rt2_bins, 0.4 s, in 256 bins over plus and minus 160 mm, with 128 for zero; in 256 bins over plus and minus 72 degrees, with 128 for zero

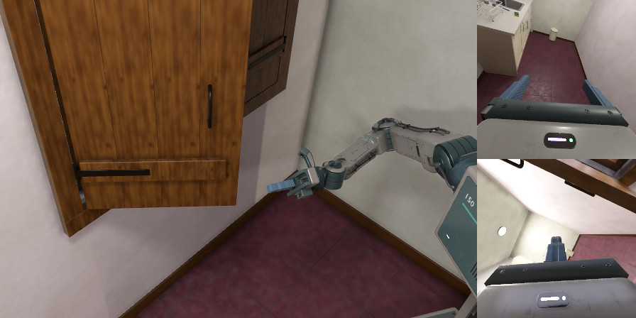R 543 -350 1017, 97 18 17, 23 -43 -87, 0. L 414 609 1389, 84 32 -43, 44 -87 21, 110. Camera 953 559 2143, -22 -66 -72, -96 26 5

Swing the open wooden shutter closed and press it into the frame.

0 140 129 93 142 141 107 255 128 128 128 128 128 128 0
